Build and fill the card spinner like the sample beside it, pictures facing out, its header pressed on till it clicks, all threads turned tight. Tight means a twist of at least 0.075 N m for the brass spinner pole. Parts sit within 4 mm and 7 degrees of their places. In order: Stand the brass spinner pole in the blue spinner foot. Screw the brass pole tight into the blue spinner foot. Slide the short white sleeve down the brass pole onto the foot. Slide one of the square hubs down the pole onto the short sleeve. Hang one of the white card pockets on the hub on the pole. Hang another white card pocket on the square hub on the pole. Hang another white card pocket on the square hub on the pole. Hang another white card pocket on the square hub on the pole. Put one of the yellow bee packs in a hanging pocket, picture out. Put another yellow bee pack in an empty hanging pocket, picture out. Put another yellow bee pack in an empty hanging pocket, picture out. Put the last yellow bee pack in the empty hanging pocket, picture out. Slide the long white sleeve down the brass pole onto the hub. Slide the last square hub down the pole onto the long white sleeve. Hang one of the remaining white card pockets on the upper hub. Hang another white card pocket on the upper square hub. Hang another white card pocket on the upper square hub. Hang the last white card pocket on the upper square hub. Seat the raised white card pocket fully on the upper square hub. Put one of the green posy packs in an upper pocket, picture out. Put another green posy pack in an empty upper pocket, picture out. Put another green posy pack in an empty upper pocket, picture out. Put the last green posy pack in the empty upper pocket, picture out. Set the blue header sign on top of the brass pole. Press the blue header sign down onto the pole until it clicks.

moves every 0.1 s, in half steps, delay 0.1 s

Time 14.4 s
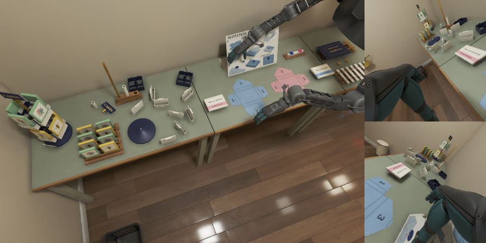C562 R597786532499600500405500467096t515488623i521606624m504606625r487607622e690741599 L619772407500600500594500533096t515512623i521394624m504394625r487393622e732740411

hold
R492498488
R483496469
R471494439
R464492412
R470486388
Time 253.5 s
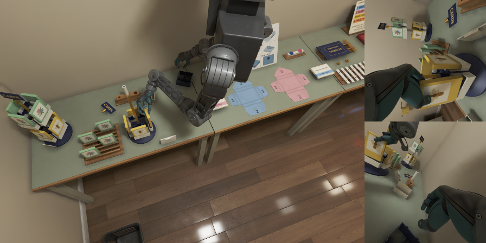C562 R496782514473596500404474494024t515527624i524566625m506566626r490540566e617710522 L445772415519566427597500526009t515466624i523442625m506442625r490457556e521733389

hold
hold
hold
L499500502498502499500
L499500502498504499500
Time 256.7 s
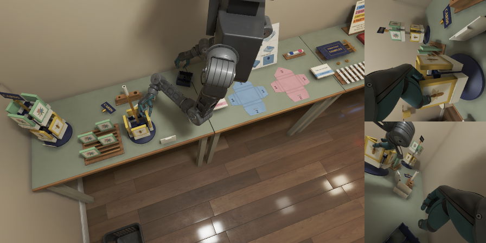C562 R496782514474596500404474494024t515527624i524566625m506566626r490540566e617710522 L445781416514564424598503521009t515467624i523442625m506442625r490457556e522733391

hold
hold
hold
R482502495497496505500t500494500i500506500m500506500 Lt503490497i499507498m500503499
R459504488492490508500t500489500i500511500m500511500 Lt501497499i500503499m500501499
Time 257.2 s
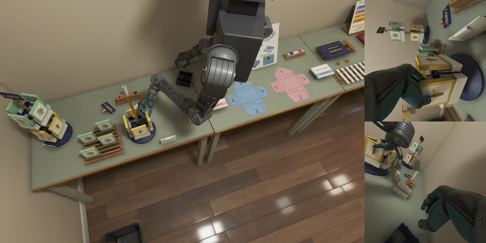C562 R496782514473596500404473494024t515527624i524566625m506566626r490540566e617710522 L445781416514564424598503521009t515467624i523442625m506442625r490457556e522733391

R428506480482486509500 Lt500501500i500499500m500499500
R406506474474484509500 Lt500503500i500497500m500497500
R390506468466486505500 L500500500t500504500i500495500m500495500
R385506467463490502500 Lt500506500i500493500m500493500r500502504
R383502465464494497500 Lt500503500i500495500r500503506
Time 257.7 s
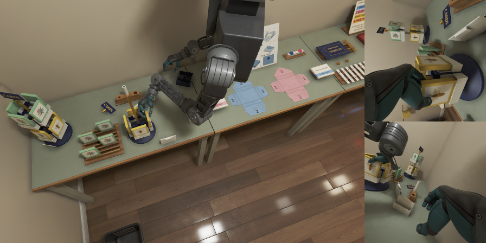C562 R474784506468592477407465490045t515517624i524577625m506577626r490540566e599718540 L445781416514564424598503521018t515471624i524437626m506438625r490457556e522733391

R383500465467498494500 L499498502r500502508
R380496464473500491500 L497488513
R380494464476504488500 L495476526r500500504
R379490467477508485500 L493460535502504501500
R379488467479512483500 L492446533506510507500
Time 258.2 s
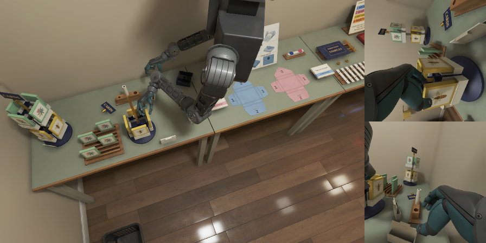C562 R444783497475585454404471499045t515516624i524577625m506577626r490540566e566725547 L444778419514564425598503521024t515473624i524434626m506434625r490460565e521733393

R380486468481514482500 L497434528514520513500
R380484468482518480500 L507434527521528517500
R383488472485520477500 L527464538527532515500
R391490472489520476500e387480442 L540502549531532508500e541506454
R408498475495516481500e399472457 L548540553535528499500e537502459
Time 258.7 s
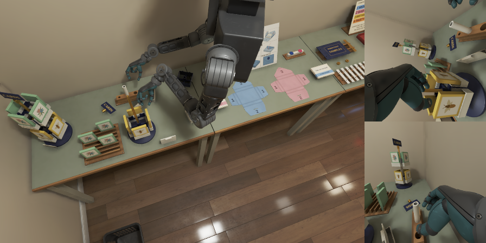C562 R414779487483581443402490516045t515516624i524577625m506577626r490540566e537728531 L445766429491576436599513501024t515473624i524434626m506434625r490460566e526734387

R430504478502512485500 L547560551535524493500e515498455
R457512480504508491500 L543564542528520490500e507498463
R477512485 L531554531522516490500
R493510496 L520538521514508492500
R499506498 L512524513509504494500
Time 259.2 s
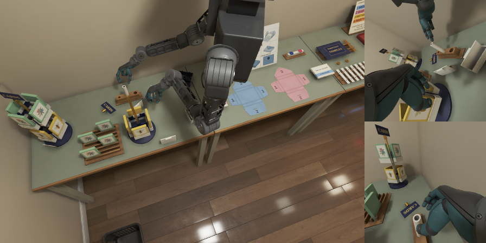C562 R401781482486582444403499523046t515516624i524577625m506577626r490540566e519722521 L455780441486590459599508485024t515473624i524434626m506434625r490460566e531734378

L504512507
R499500498
L500500500
hold
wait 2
R497520488t500506500i499495500m500494500
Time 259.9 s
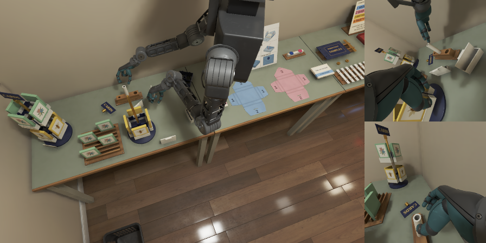C562 R401781482486582445403499523046t515516624i524577625m506577626r490540566e519722520 L456782442487591461599507484024t515473624i524434626m506434625r490460566e532734378

R494538477
R492544471m500494500
R492534477t500504500i500496500m500494500
R497522488t499504500i500496500m500494500
Rt499504500i500496500m500494500
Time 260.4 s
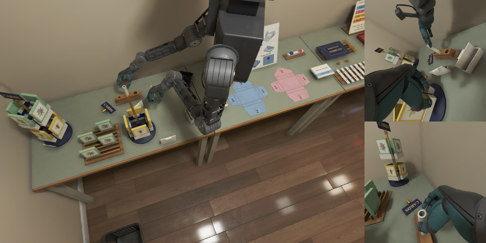C562 R400789477486582444403499523033t516522624i523571625m506569626r490540566e515720515 L456782442487591461599507484024t515473624i524434626m506434625r490460566e532734378

Rt500504500i500496500m500494500
Rt500505500i500496500m500494500
Rt500505500i500496501m500494500
R500500500t500500499i500496500m500499499
Ri500495500
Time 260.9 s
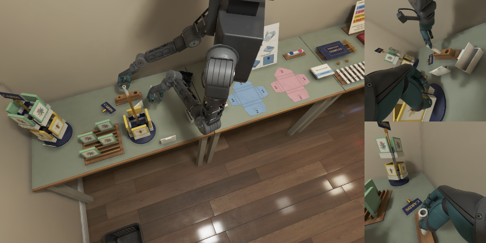C562 R400790477486582445403499523021t515528625i523565625m506562626r490540566e514719515 L456782442487591461599507484024t515473624i524434626m506434625r490460566e532734378

Ri500494500
Ri500495500
Rt500502500i500499499m500499500
Rt501508499i500498498m500497499r500500499
Rt502514497i499495498m500494498r500500497
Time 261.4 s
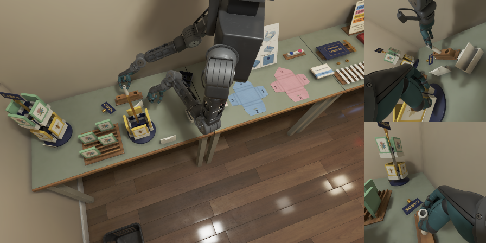C562 R400790477486582445403499523020t515526624i524560626m506561625r490540566e514719515 L456782442487591461599507484024t515473624i524434626m506434625r490460566e532734378

Rt502514497i499493498
Rt501511497r500500497
Rt501509498i499494498r500500497
Rr500500497
Rr500500497
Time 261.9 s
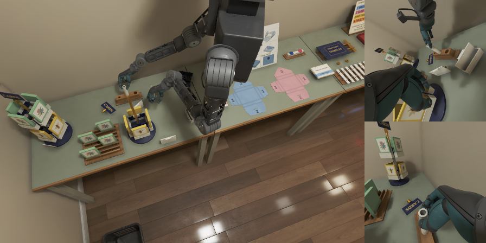C562 R400790477486582445403499523017t515528624i524560625m506560625r490540561e514719515 L456782442487591461599507484024t515473624i524434626m506434625r490460566e532734378

R500496500r500501497
R500478500
R500456500
R500434500r500501498
R502420499500498500500
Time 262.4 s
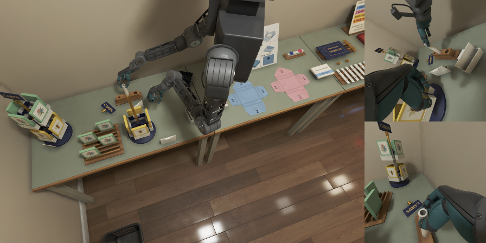C562 R400784477486582445403499523017t515528624i524560625m506560625r490541558e516720516 L456782442487591461599507484024t515473624i524434626m506434625r490460566e532734378

R515418488497482503500e515500546
R532420475495462504500t501512497i499493498r500501499e504488569
R541416462493446504500t502513497m499494498e492478569
R541404452491438505500t502514497
R534394443491442505500t502514496
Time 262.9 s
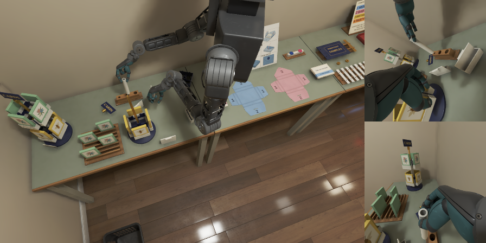C562 R407763471499580440400497497016t515528624i524560625m506560625r490543556e518720527 L456782442487591461599507484024t515473624i524434626m506434625r490460566e532734378

R529388440492452502500i498492497
R524386437496464501500
R520386437498472499500
R516386436498478499500
R516388436500484500500
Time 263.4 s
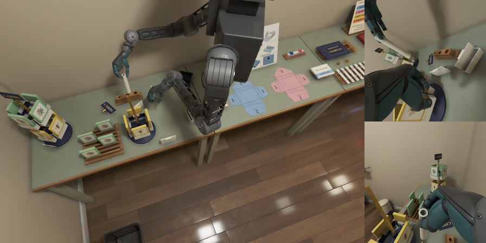C562 R414735456520578440407495463016t515529624i524560625m506559625r490543556e511713530 L456782442487591461599507484024t515473624i524434626m506434625r490460566e532734378

R517388431500488500500e455454502
R517392431502492499500t501509497i499494498m500496498e452450500
R517392431504496499500t501510497
R521396424t501512497i499493498m500495498
R522398420504502499500t501510498i499494499m500497499
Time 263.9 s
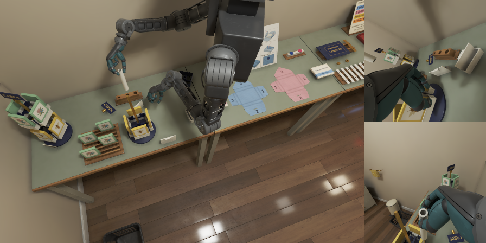C562 R419707438524579443410496456016t515528624i524560625m506559625r490543556e499703528 L456782442487591461599507484024t515473624i524434626m506434625r490460566e532734378

R522402420506504498500t501511497i499494498m500496498
R526410418506508500500t501509498i499494498m500497498
R527424418506512500500
R528452428504514499500t501510498m500496499e472454472
R523478440504514499500e476452494
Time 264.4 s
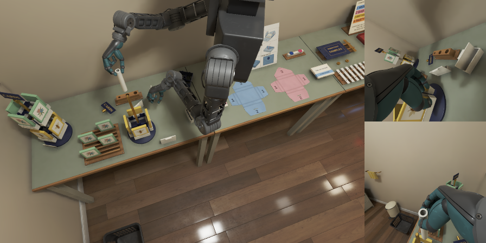C562 R426684417521581446408498462017t515528624i524560625m506560625r490543556e490692516 L456782442487591461599507484024t515473624i524434626m506434625r490460566e532734378

R513502465502510499500e486466508
R508514483500506500500e494486508
R503514495e500498506
R502508499
R500502500500500500500
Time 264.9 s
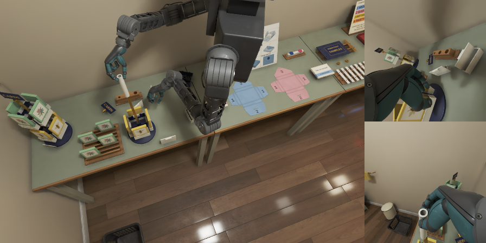C562 R428685411517582445405499468017t515528624i524560625m506559625r490543556e487685516 L456782442487591461599507484024t515473624i524434626m506434625r490460566e532734378

hold
hold
hold
R500500500502500499500
R498502499504500501500
R498502499506500500500
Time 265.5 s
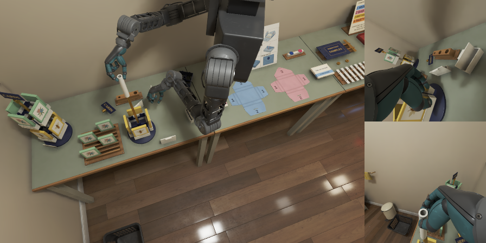C562 R428686411518582446405499468017t515528624i524560625m506559625r490543556e487685516 L456782442487591461599507484024t515473624i524434626m506434625r490460566e532734378

R498504501507500502500
R500506500507500502500
R500510500
R500510500
R500512500
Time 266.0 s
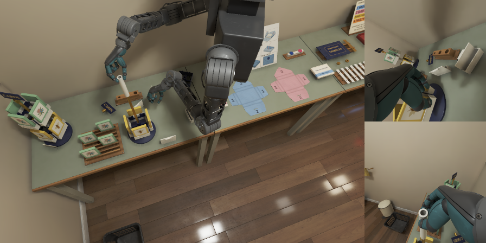C562 R428687411516585450405499468017t515528624i524560625m506559625r490543556e486684516 L456782442487591461599507484024t515473624i524434626m506434625r490460566e532734378

R500510500
R500510500
R500508500
R500508500
R500506500
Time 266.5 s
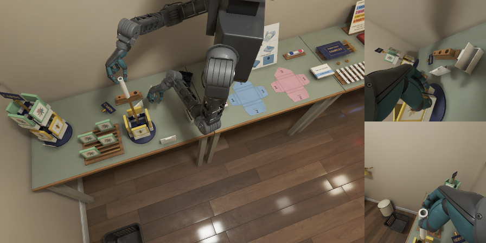C562 R428690411516585450405500468017t515528624i524560625m506559625r490543556e486685516 L456782442487591461599507484024t515473624i524434626m506434625r490460566e532734378

hold
hold
hold
R500522500
R500548500
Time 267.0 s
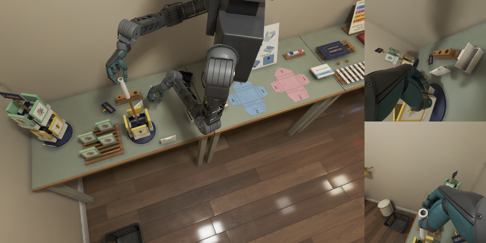C562 R428691411516585450405499468017t515528624i524560625m506559625r490543556e487686516 L456782442487591461599507484024t515473624i524434626m506434625r490460566e532734378

R500580500
R500600500
R500612500
R500616500e526542505
R500614500
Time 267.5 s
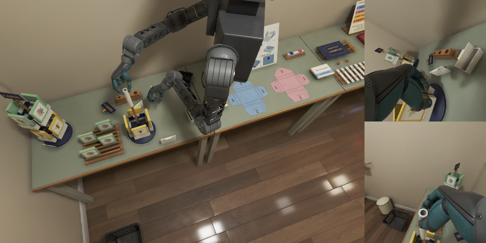C562 R428714411517585450405500468017t515528624i524560625m506559625r490543556e492695517 L456782442487591461599507484024t515473624i524434626m506434625r490460566e532734378

R500614500
R500614500
R500614500
R500608500
R499598498e516520483
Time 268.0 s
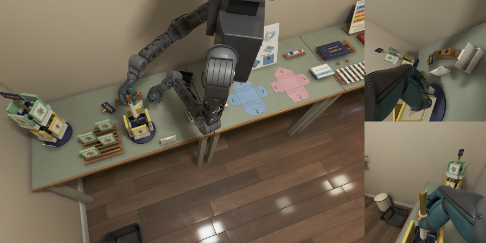C562 R428743411517585450405500468017t515528624i524560625m506559625r490543556e499705516 L456782442487591461599507484024t515473624i524434626m506434625r490460566e532734378

R498578501
R498558501
R500536500
R500520500
R498506501
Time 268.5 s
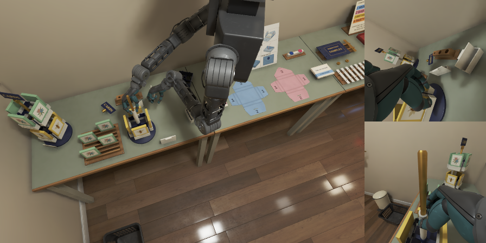C562 R428759411516585450405500468017t515528624i524560625m506559625r490543556e502709512 L456782442487591461599507484024t515473624i524434626m506434625r490460566e532734378

hold
hold
R500500500t501505499i499497499m500498499 L511498480506504500500
Rt501500500i500499500m500499500 L525496456513510503500
Rt500498500i500502500m500502500 L546494423518514504500
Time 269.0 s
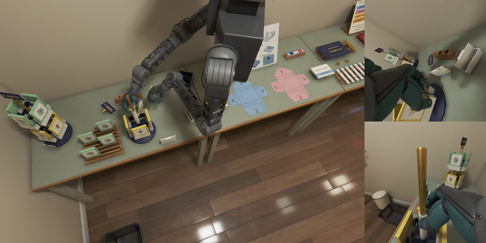C562 R428760412516585451405499468017t515527624i524560625m506559625r490543556e502709512 L457782440486592464598508483024t515473624i524434626m506434625r490460566e533733376

Rt500496500i500504500m500505500 L556492410521518502500
Rt500491500i500514500m500514500r500499502 L555490413521518502500
Rt500487500i500517500m500517500r500498506 L546492425519516501500e525436379
Rt500492500r500498508 L532494450515510500500e510448414
Rt500497500r500498506 L520496468508508500500
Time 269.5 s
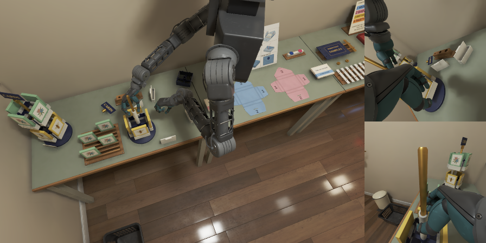C562 R428760411516585450405499468044t515516625i524575626m506575625r490541560e502709512 L470780421480596482595514471024t515473624i524434626m506434625r490460566e544722344

Rr500499504 L508498485504504501500
R499496502
R497482511r500500502 L500500500
R494468522
R493466537500504500500
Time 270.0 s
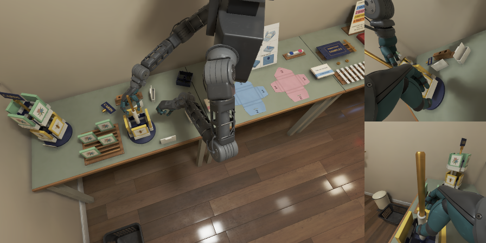C562 R427757413516585450405499468049t515515625i524579626m506578625r490540566e502709513 L472779418479597486594515469024t515473624i524434626m506434625r490460566e545717337

R497476551500510500500
R509504572502532499500
R520528590502552501500
R532546595503566503500
R538550593503572503500e603566522
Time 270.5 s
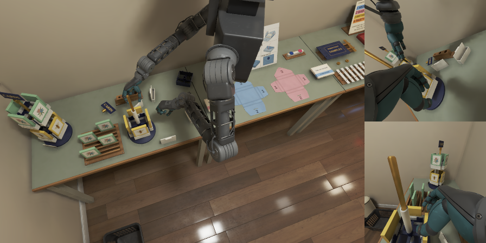C562 R428757430502586449400499493049t515515625i524579626m506578625r490540566e509714524 L472779418479597486594515469024t515473624i524434626m506434625r490460566e545717337

R546556593502574501500e606560509
R553560597504572501500e606550502
R562562599504570501500e604542495
R567560596504570501500e599534492
R573560594504568499500e592526489
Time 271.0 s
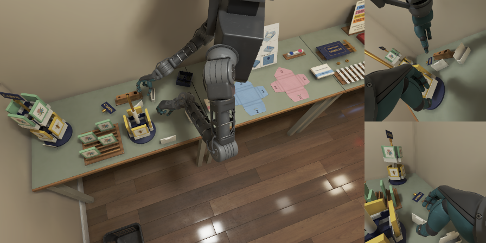C562 R440771455472587459415497552049t515515625i524579626m506578625r490540566e536728528 L472779418480597486594515469024t515473624i524434626m506434625r490460566e545717337

R578558591503566497500e584518490
R584554589503564497500e580512489
R587552584503564497500e575510486
R592550581501562496500e571506485
R596546578501562496500e568504484
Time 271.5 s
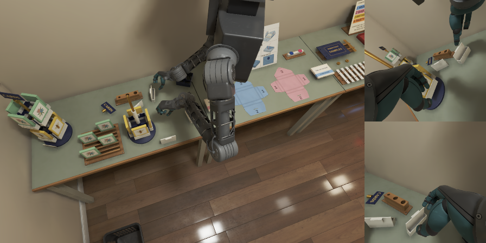C562 R460785478456588482456497590049t515515625i524579626m506578625r490540566e557732526 L472780418479597486594515469024t515473624i524434626m506434625r490460566e545717337

R600544577501564496500e565500480
R601542574501564496500e560498477
R602540570501566496500e557496474
R603538567499568496500e558496468
R600534562499570496500e558496453
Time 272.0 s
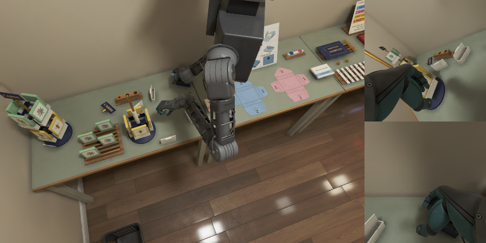C562 R484795499455589506510498599049t515515625i524579626m506578625r490540566e574732522 L472779418479597486594515469024t515473624i524434626m506434625r490460566e545717337

R594534557497566497500e556494446
R580534549497556497500
R563532541499542498500
R536526527499524498500
R519520516499510498500
